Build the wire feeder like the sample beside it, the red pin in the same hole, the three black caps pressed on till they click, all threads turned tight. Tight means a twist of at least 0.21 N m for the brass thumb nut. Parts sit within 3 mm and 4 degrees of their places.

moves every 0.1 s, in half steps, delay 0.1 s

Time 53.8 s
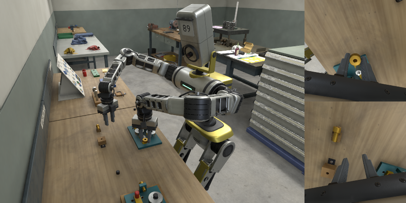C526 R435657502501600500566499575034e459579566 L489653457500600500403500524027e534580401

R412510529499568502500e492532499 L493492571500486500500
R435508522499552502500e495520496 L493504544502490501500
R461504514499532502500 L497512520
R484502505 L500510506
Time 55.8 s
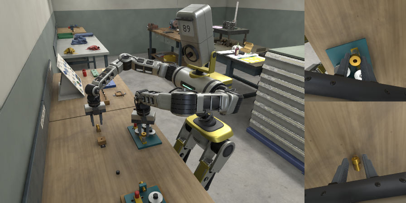C526 R418665508500600500593500536034e457587565 L487656470500600500401500515027e524581411

R498510499
R498510499
R500510500
R500508500
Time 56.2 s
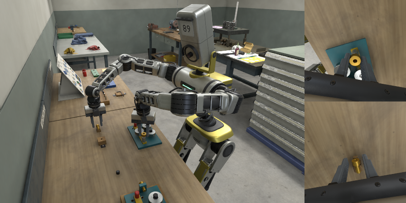C526 R418666508500600500593500536034e457588564 L487656470500600500401500515027e524581411

hold
R500502500
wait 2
L500502500501546498500
L500502500501592498500e499510497
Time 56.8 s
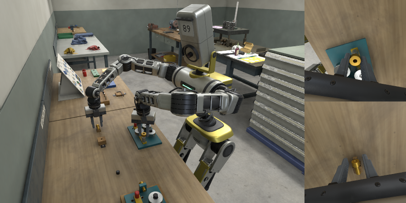C526 R418667508500600500593500536034e457588564 L487656470500600500402500518027e524581411

L500502500500612500500
L500502500498614499500
L500502500500614500500e499512496
L500502500500614500500
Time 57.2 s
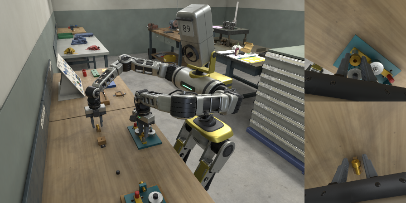C526 R418667508500600500593500536034e457588564 L487656470500600500437500577027e524583411

L501502498500614500500
L501502498500614500500
L501502498498614499500e498510499
L501502498500614500500
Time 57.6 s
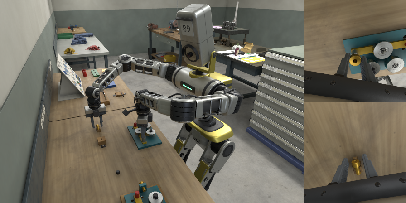C526 R418667508500600500593500536034e457588564 L486656470500600500515500599027e524586410

L501502498500614500500
L501502498500612500500e501506496
L501502496498612499500
L499502496497614501500
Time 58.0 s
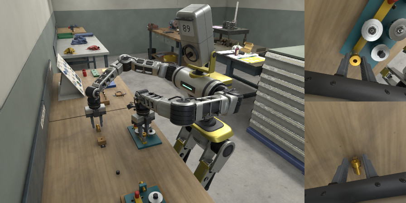C526 R418667508500600500593500536034e457588564 L487656470500600501583500556027e524588409

L499502496500614500500
L499502496500614500500e501506498
L499502496499614502500
L499502497499612502500
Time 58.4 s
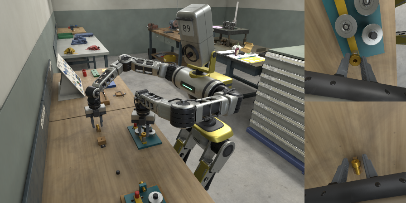C526 R418667508500600500593500536034e457588564 L487656470500600501597500477027e524590409

L499502497499612502500e501504498
L497502497499614502500
L497502497499614502500
L497502497500614500500
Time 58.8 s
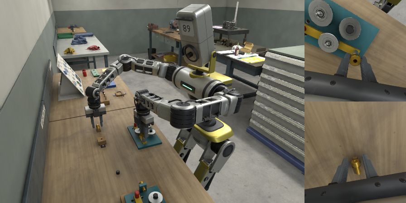C526 R418667508500600500593500536034e457588564 L487656470500600500549500413027e524592409

L497502497500614500500e501504498
L497502497499614502500
L496502499501612503500
L498502499502606501500
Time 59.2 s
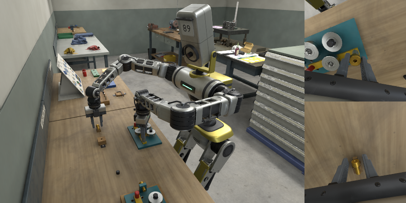C526 R418667508500600500593500536034e457588564 L487656470501600500468500405027e524593408

L498502499500568500500e500500500
L498502499500526500500
hold
hold
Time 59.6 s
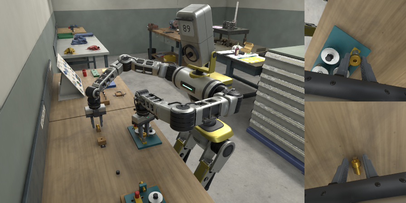C526 R418667508500600500593500536034e457588564 L487656470500600500426500433027e524594408

L500500500500500500500
hold
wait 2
L498500499500450500510
L498502499500402500509
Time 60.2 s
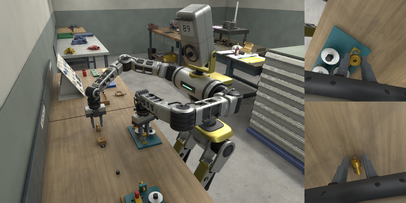C526 R418667508500600500593500536034e457588564 L487656470500600500435500424027e524594408

L498502499500382500500e499494502
L500500500500382500500
L499498502500382500500
L500500500500382500500e499492504
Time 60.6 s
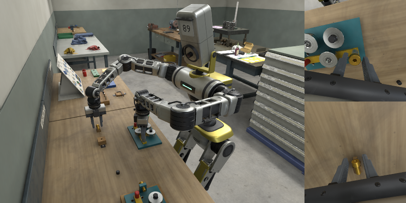C526 R418667508500600500593500536034e457588564 L487656470500600500505500400036e524593408

L500500500500382500500
L500500500500382500500
L500500500500382500500e499492504
L500500500500382500500
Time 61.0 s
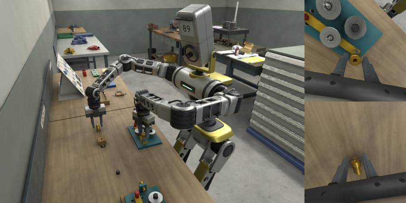C526 R418667508500600500593500536034e457588564 L487656470500600501579500438036e524592408

L500500500500382500500
L500500500500382500500e498488506
L500500500500382500500
L500500500500382500500
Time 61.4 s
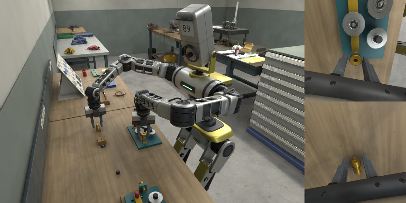C526 R418667508500600500593500536034e457588564 L487656470499600500595501530036e524589409

L500500500500382500500e499492504
L500500500500382500500
L500500500500382500500e501484503
L500500500500382500500
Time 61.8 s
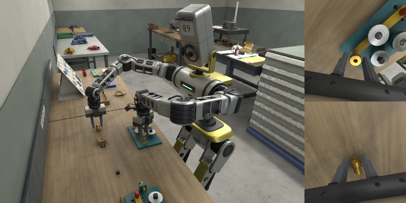C526 R418667508500600500593500536034e457588564 L487657470500600500539501592036e524587410

L500500500500382500500
L500500500500382500500e501488503
L500500500500382500500
L500500500500382500500e501484504
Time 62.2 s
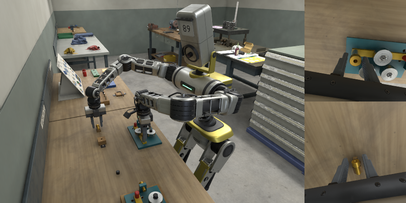C526 R418667508500600500593500536034e457588564 L487656470500600499456501590036e524584411

L500500500502382501500
L500500500502382501500
L500500500500382500500e500486506
L500500500500390500500
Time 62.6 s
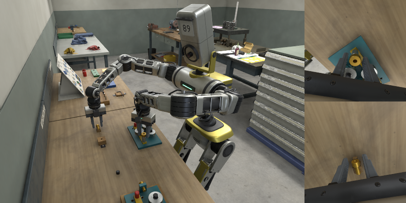C526 R418667508500600500593500536034e457588564 L487657470500600500403500525036e524582411

L500500500500430500500
L500500500500472500500
L500500500
hold
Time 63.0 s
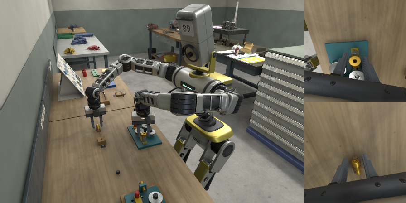C526 R418667508500600500593500536034e457588564 L487657470500600500400500493036e524581412

L500500500500510500464
L500500500500548500500e500502500
L500500500500592500500
L500500500500614500500
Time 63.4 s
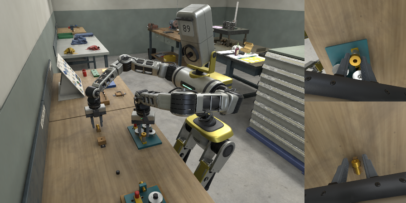C526 R418667508500600500593500536034e457588564 L487657470500600500401500516027e524581412

L500500500500618500500e499512496
L500500500500618500500
L500500500500618500500
L501500498500618500500e499512497
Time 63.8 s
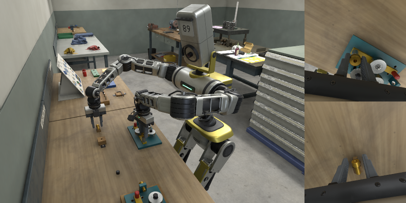C526 R418667508500600500593500536034e457588564 L487657470500600500448500585027e524584411

L501500498500618500500
L501500498500618500500
L501500498500618500500e501510496
L501500498500618500500
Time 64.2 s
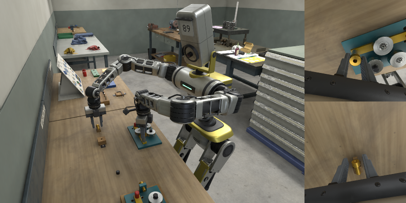C526 R418667509500600500593500536034e457588564 L487657470500600500541500591027e524587410

L501500498500618500500
L501500498500618500500e501506496
L501500498500618500500
L499500497500618500500
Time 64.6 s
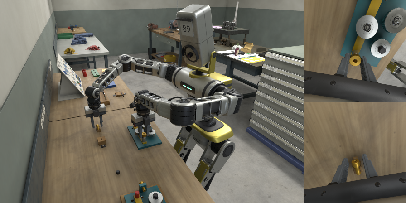C526 R418667508500600500593500536034e457588564 L487657470500600500596500529027e524589409

L499500497500618500500
L499500497500618500500e501504498
L499500497500618500500
L499500497499618502500
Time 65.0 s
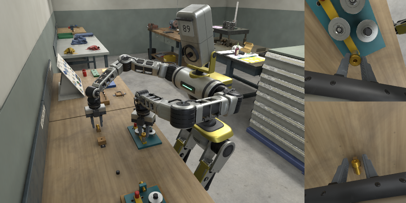C526 R418667508500600500593500536034e457588564 L487657470500600501584500446027e524591409

L499500497499618502500e501506498
L499500497499618502500
L499500497499618502500
L499500497500618500500e501504498
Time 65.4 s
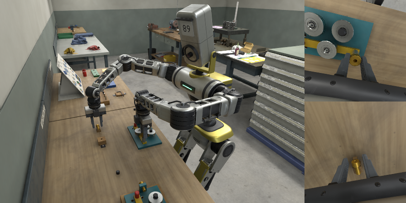C526 R418667508500600500593500536034e457588564 L487657470500600500514500401027e524593408

L499500497500618500500
L498500499500620500500
L498500499500612500500e501504498
L498500499500570500500
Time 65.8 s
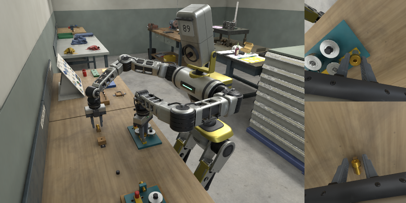C526 R418667508500600500593500536034e457588564 L487657470501600500442500418027e524594408

L498500499500526500500
hold
hold
L498500499500452500510
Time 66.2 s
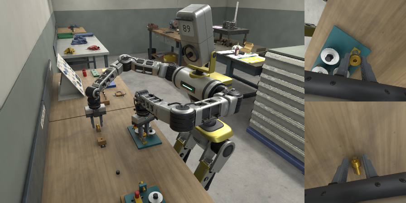C526 R418667508500600500593500536034e457588564 L487657470501600500426500432027e524594408

L498500499500404500509e503490497
L500500500500382500500
L500500500500382500500
L500500500500382500500
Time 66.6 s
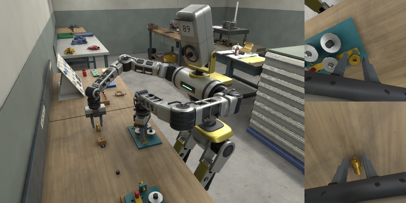C526 R418667508500600500593500536034e457588564 L487657470501600500483500401036e524593408

L500500500500382500500e499494502
L500500500500382500500
L500500500500382500500e499490504
L500500500500382500500
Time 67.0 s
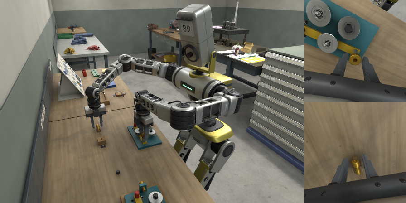C526 R418667508500600500593500536034e457588564 L487657469500600501572500430036e524592408

L499500502500382500500
L502500501500382500500e498490506
L500500500500382500500
L500500500500382500500
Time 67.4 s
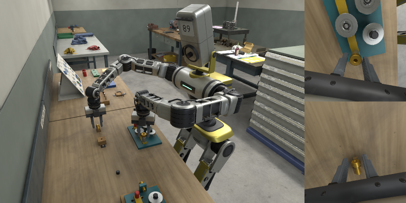C526 R418667508500600500593500536034e457588564 L487657470499600500600501498036e524591409

L500500500500382500500e498488506
L500500500500382500500
L500500500500382500500
L500500500501382498500e498490506
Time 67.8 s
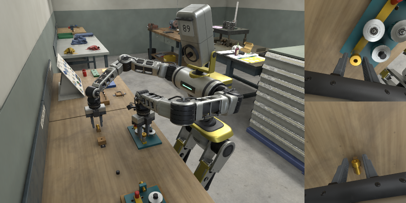C526 R418667508500600500593500536034e457588564 L487657470499600500558501581036e524588409

L500500500501380498500
L500500500500380500500
L501500498500382500500e501486503
L500500500500382500500
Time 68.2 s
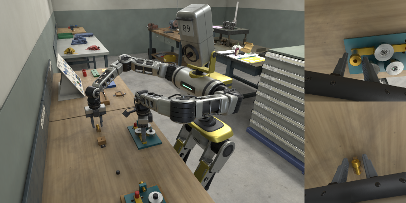C526 R418667508500600500593500536034e457588564 L487657470500600500476500597036e524586410

L500500500500382500500
L500500500500382500500e501486504
L500500500500382500500
L500500500500382500500
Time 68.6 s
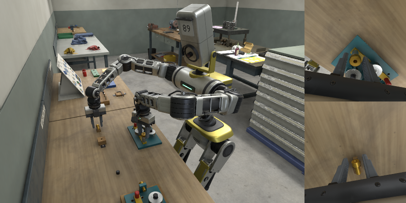C526 R418667508500600500593500536034e457588564 L487657470500600500411500545036e524583411

L500500500500390500500e503482505
L500500500500430500500
L500500500500474500500
L500500500500496500500
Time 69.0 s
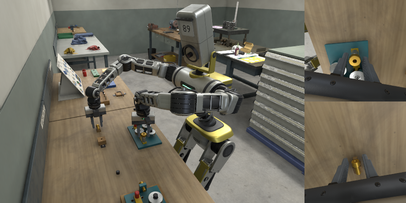C526 R418667508500600500593500536034e457588564 L487657470500600500400500494036e524580412

hold
L500500500500508500464
L500500500500548500500
L500500500500592500500
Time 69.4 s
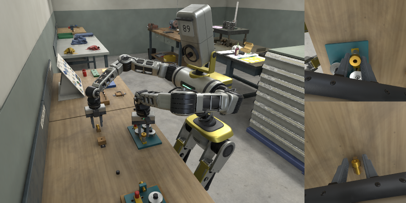C526 R418667508500600500593500536034e457588564 L487657470501600500400501499027e524581412

L500500500500614500500
L500500500500618500500e499512496
L500500500500618500500
L500500500500618500500
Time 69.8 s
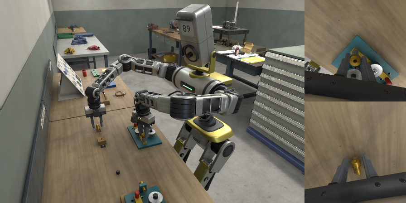C526 R418667508500600500593500536034e457588564 L486657470500600500439500579027e524584411

L500500500500618500500e502508494
L501500498500618500500
L501500498500618500500
L501500498500618500500
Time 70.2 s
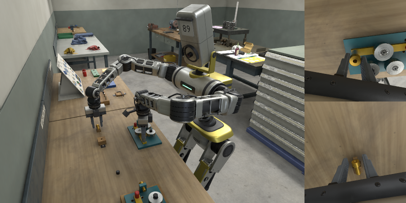C526 R418667509500600500593500536034e457588564 L486657470500600500510500600027e524586410

L501500498500618500500e501508496
L501500498500618500500
L501500498500618500500
L501500496500618500500e501508496
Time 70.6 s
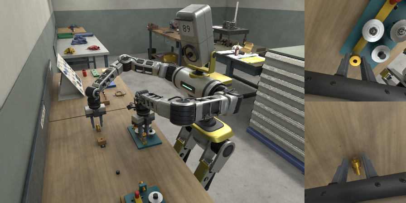C526 R418667508500600500593500536034e457588564 L487657470499600500588500548027e524590409

L501500496500618500500
L499500496500618500500
L499500496498618499500e501504498
R501500498 L499500496498618499500
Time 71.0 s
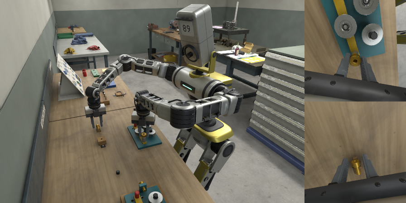C526 R418667509500600500593500536034e457588564 L487657470500600501597500475027e524591409

L499500497499618502500
L499500497499618502500e501506498
L499500497500618500500
L499500497500618500500e500502500
